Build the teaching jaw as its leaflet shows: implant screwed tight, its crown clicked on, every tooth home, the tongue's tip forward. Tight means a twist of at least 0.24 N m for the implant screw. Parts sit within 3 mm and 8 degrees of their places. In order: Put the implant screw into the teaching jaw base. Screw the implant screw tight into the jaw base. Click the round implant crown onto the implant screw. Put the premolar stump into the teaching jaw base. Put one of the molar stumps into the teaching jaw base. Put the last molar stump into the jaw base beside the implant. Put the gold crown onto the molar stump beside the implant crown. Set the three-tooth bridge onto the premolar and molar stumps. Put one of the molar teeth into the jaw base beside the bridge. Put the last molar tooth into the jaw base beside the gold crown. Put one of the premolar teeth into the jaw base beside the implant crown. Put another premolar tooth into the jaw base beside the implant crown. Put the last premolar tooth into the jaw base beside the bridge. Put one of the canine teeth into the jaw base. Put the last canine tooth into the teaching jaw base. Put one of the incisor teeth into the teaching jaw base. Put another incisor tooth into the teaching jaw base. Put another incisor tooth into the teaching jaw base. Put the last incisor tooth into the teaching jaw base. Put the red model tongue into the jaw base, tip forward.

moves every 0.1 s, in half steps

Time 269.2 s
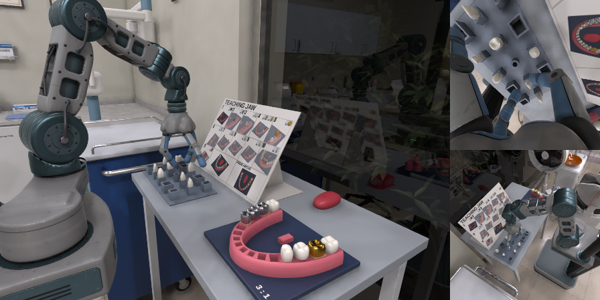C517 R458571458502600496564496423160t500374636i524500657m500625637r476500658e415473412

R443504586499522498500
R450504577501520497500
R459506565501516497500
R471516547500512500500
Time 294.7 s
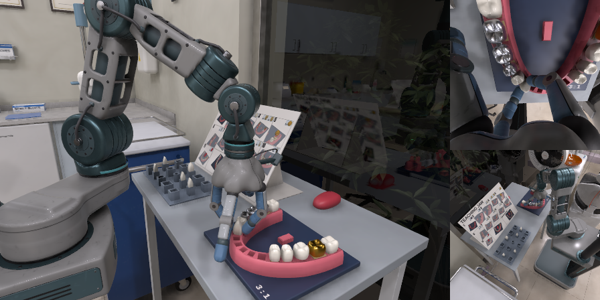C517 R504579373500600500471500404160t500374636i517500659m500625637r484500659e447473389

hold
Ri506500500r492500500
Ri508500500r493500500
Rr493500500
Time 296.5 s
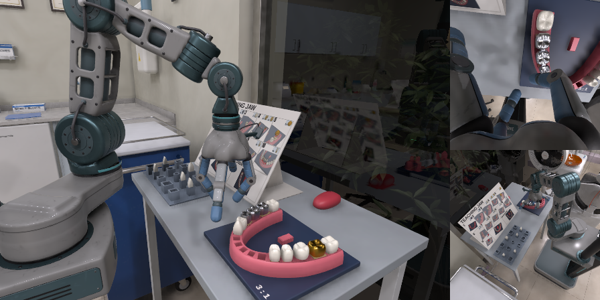C517 R496569392500600500486500401160t500374636i524500658m500625637r476500657e434470395

R463504600500476500500
R461504601500476500500
R460504599501476502500
R460502599501474502500
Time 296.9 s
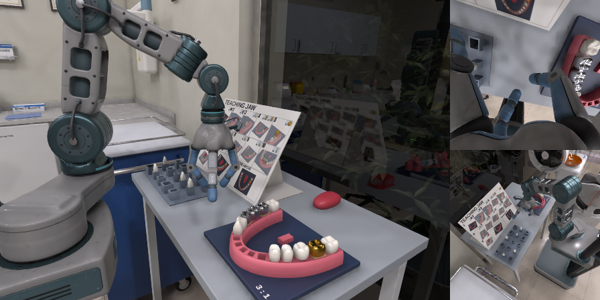C517 R488570413500600500504500400160t500374636i524500658m500625637r476500657e427470399

R463504600500474500500
R463504600502476499500
R462504598503476501500
R462504598503474501500
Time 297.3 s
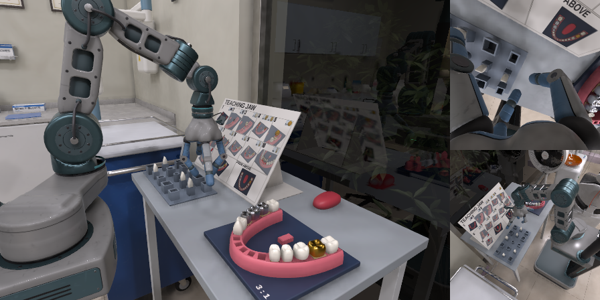C517 R480571434500600500522500402160t500374636i524500658m500625637r476500657e425470404

R463504600500474500500e492512535
R461504601500476500500
R460504599502476499500
R463504595503476501500
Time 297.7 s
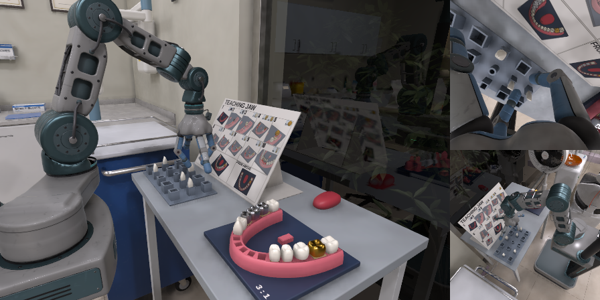C517 R472572455500600499539499408160t500374636i524500658m500625637r475500657e424473412

R467504586503478501500
R471506574502482499500
R480516553502488499500
R488528535500492500500
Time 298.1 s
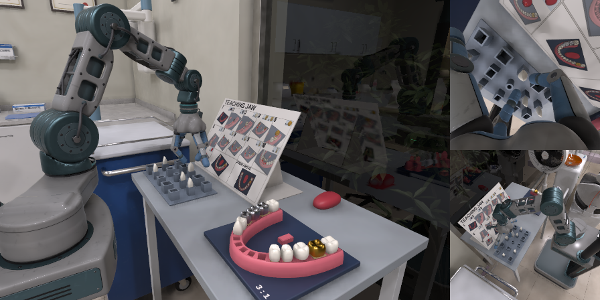C517 R467574469500600499550499413160t500374636i524500658m500625637r475500657e425476419

R494534517
R499532505503498501500
R499526498
R501518497
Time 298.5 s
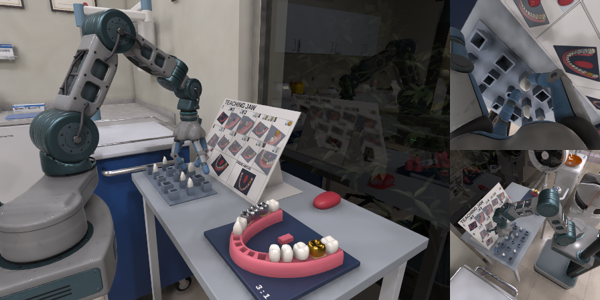C517 R466581470500600500551500414160t500374636i524500658m500625637r475500657e427478423

R502510499
R500504500
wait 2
Ri491500499r508500500
hold
